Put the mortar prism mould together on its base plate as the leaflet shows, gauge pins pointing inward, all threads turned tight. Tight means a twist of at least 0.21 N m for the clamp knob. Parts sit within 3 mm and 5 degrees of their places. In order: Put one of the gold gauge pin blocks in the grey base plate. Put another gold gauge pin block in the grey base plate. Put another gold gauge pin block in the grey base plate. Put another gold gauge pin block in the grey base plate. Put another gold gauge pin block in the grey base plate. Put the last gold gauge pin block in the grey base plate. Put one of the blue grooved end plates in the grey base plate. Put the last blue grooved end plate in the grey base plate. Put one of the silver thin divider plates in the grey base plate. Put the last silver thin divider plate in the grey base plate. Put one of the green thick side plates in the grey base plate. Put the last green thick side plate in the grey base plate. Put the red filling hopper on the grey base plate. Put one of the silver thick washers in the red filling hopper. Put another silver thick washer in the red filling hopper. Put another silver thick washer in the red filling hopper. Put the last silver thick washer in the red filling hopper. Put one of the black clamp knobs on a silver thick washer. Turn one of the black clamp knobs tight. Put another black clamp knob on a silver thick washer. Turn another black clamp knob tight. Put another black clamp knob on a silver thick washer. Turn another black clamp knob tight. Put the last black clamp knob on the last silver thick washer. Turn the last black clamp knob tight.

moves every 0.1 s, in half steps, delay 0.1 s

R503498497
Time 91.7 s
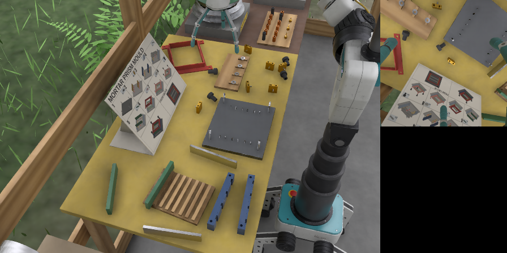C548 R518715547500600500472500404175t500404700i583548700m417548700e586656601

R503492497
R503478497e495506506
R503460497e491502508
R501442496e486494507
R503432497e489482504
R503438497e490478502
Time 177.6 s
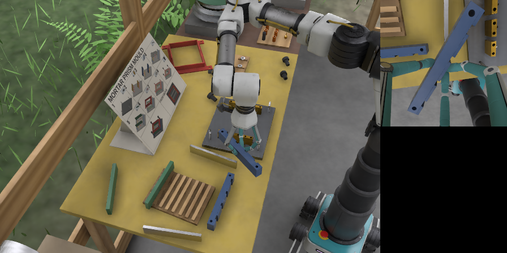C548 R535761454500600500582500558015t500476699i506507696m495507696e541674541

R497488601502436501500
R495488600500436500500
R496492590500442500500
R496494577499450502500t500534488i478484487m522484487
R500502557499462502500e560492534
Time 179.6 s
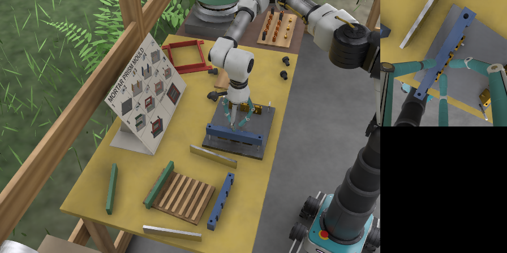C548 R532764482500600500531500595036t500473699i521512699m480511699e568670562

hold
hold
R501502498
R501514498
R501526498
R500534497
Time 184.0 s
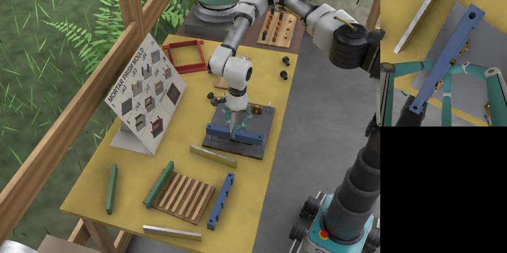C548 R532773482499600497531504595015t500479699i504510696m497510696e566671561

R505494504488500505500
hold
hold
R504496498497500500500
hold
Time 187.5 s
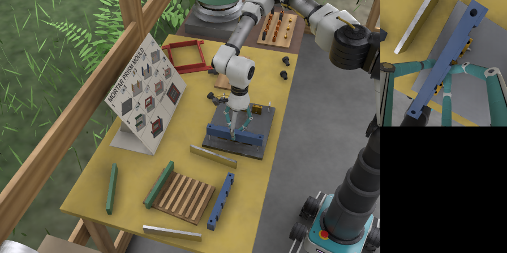C548 R532777482496599490532511594015t500479699i504510696m497510696e572672564

Rt500499500i501501500m499501500
Rt500499500i501501500m499501500
R501500498t500499500i501501500m499501500
Rt500495500i507503501m493502501
Rt500488500i516505502m483505502
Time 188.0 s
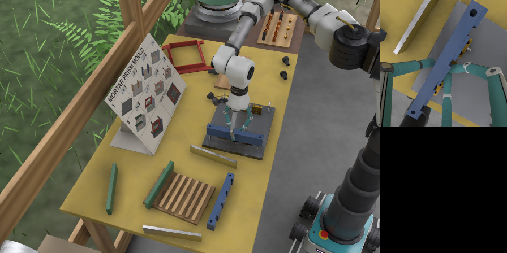C548 R532777482497599490532511594021t500475699i507512696m494512696e572671564

Rt500491500i516504502m482504502
Rt500497500i512502502m487503502
Rt500503500i506500501m493501501
Ri503500501m497500501
hold
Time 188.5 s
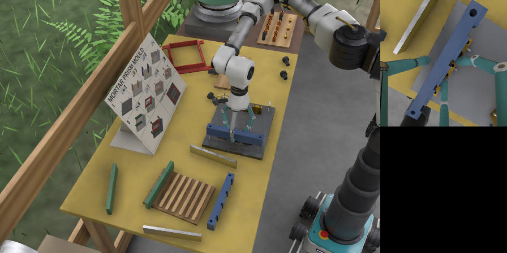C548 R532777482497599490532511594049t500468700i525515699m474516699e572671564

Ri501500500m499500500
Ri501500500
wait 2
R501492496507500498500
R501486493511500496500
R500480490515500494500
R499480492518500494500
R501486493
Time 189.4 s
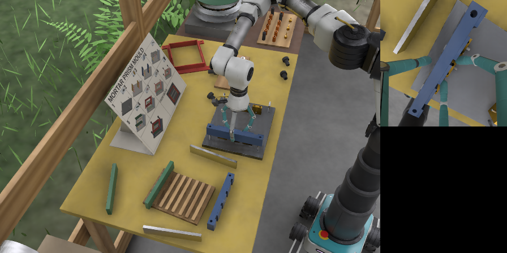C548 R532775482498600495532506595050t500469700i527516699m473516699e568671562

R501492496
hold
hold
hold
Rt500506500i495497500m504497500
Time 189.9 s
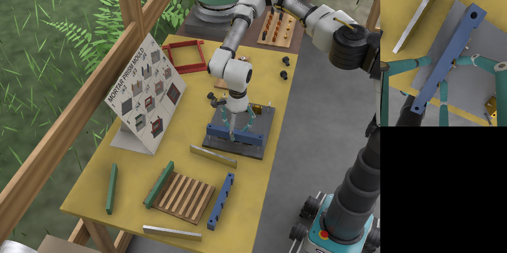C548 R532774482500600500532500595050t500469700i527516699m473516699e563671559

Rt500511500i491494500m509494500
Rt500512500i490494500m510494500
Rt500512500i490494500m510494500
Rt500505498i494496498m505496498
Rt500516494i483488493m516488493
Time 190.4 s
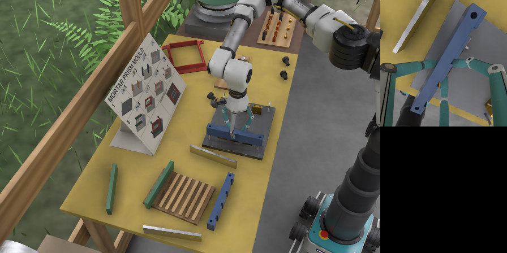C548 R532774482500600500532500595029t500479701i517512700m483512700e563671559

Rt500527488i472479485m528479485
Rt500531487i471477484m529477484
Rt500535486i480476488m520477488
Rt500532488i485475490m515476491
Ri486474490m514475491
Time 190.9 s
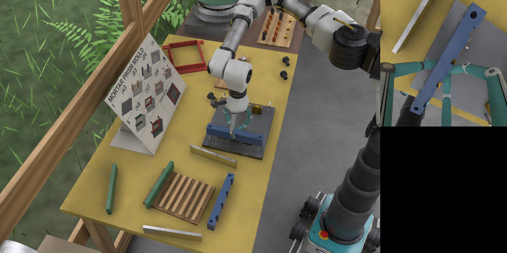C548 R532774482500600500532500595016t500480699i504510696m495510695e563671559

Rm513474491
Rt500533487i487473489m512474490
Ri488473489m511474490
Ri489473490m510474491
Ri490472490m509473491
hold
Rt500534487i492472491m507473492
hold
Ri494471491m505472492
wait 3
R500498497
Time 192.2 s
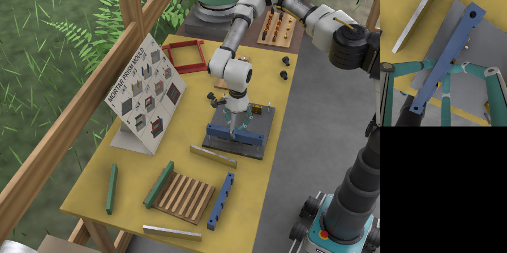C548 R532774482500600500532500595015t500479699i505509696m495509696e564670559

hold
hold
R498498496
Rt500536485i494472491m505473492
R500490497
hold
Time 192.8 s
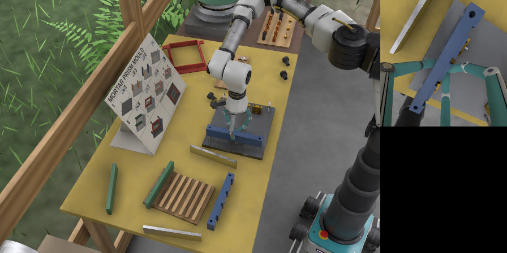C548 R532776483501600501532499595015t500478699i505508696m494508696e563671559

R500490497
R501490496i495473492
R502492494
hold
R502492494
hold
R502490494
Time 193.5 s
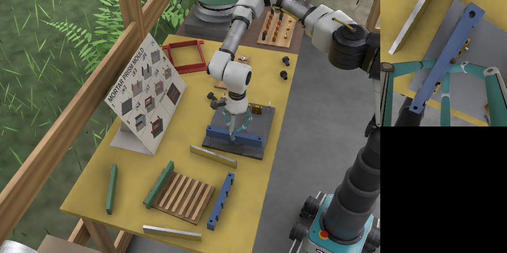C548 R532776483500600501532499595015t500478699i505508697m494508696e563671559

hold
hold
R502488494
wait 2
R502494494
R502500494t500537485m504473493
R502500494
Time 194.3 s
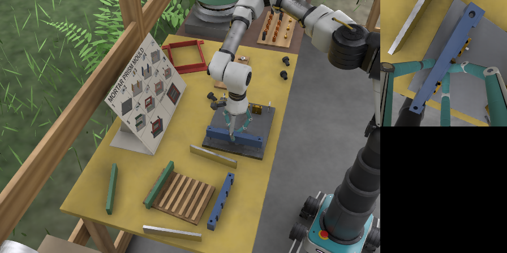C548 R532777482500600501532499595015t500478699i505508697m494508696e562671559

hold
hold
hold
Rt500520494i495490497m505491497
Rt500501500i499500500m500500501
Rt500499500i501500500m499500500
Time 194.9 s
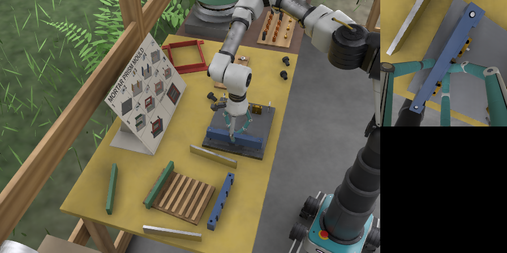C548 R532778482500600501532499595015t500478699i506508697m494508697e562671558

Rt500498500i502499499m498499499
Rt500491500i512505501m489505500
Rt500490500i517507502m483507502
Rt500493500i515505502m485505502
Rt500499500
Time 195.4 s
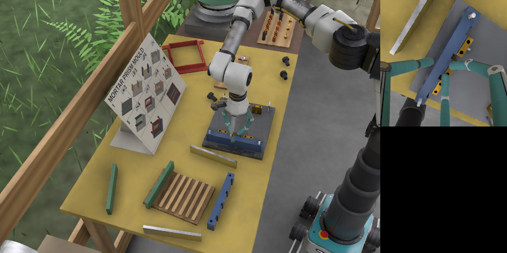C548 R532777482500600500532500595034t500471699i516512698m484512698e562671558

Rt500502501i504501501m496501501
hold
Rt500501500
Rm499500500
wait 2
R501480496500502500500e506504505
R499466486500508500500t500499500i501500500m499500500e500506500
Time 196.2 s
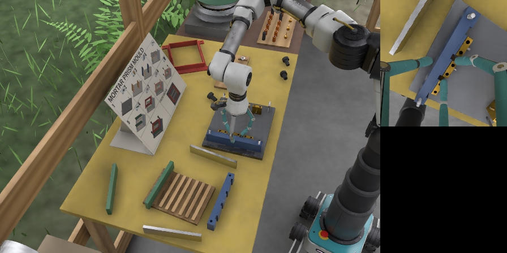C548 R532777482500600500532500595046t500471699i525515700m474515700e562671558

R493458461500526500500e479514488
R489464431500546500500i501500500
R481476401500568500500
R476486382501582498500
R473494369500590500500
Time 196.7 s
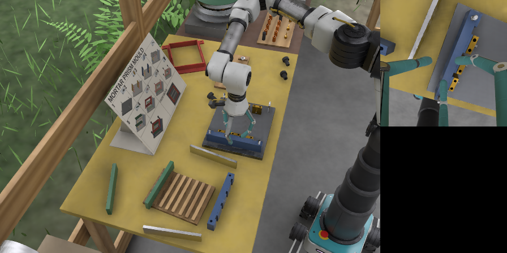C548 R530771473500600500552500585048t500470699i526515700m474515700e556673554

R474498365500594500500
R476498363500596500500
R474498365500596500500
R476498366499596502500
R476498369499594502500
